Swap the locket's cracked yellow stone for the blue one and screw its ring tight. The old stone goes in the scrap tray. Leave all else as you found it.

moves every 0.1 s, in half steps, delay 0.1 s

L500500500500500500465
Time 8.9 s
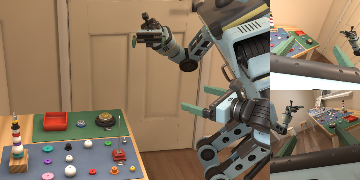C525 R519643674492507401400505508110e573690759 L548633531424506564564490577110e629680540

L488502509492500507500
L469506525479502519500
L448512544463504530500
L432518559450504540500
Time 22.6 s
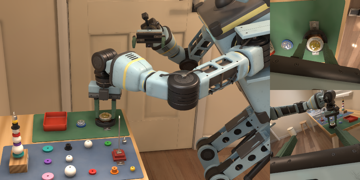C525 R519643674492507401400505508110e573690759 L479684590500600500600500502046e542635546

L500500500500396500500
L500500500500396500500
L502500501500396500500e499500502
L502500501499396502500
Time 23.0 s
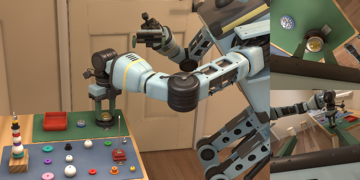C525 R519643674492507401400505508110e573690759 L479684590500600500570500571046e542637546

L500500500499398502500
L500500500500398500500
L500500500500396500500
L500500500500396500500
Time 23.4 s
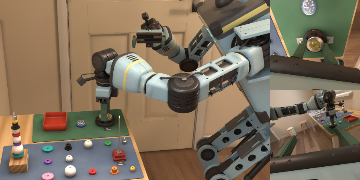C525 R519644674492507401400505508110e574690759 L479684590500600500491500600046e542638547

L500500500500396500500
L500500500500396500500
L500500500499396502500
L500500500497396500500
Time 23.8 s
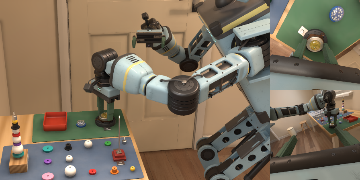C525 R519643674492507401400505508110e574690759 L479684590500600500430499571046e542640547

L500500500498398499500
L500500500500398500500
L502500501500396500500
L502500501500396500500e499504502
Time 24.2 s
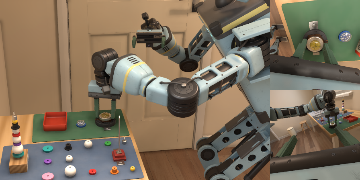C525 R519643674492507401400505508110e574690759 L479684590500600500400500502046e542642548

L502500501500398500500
L502500501500420500500
L502500501500460500500
hold
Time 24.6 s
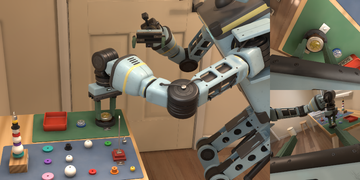C525 R519643674492507401400505508110e573690759 L479684590499600499419499441046e542644548

hold
L502500501501502498510
L502500501501502498508
hold
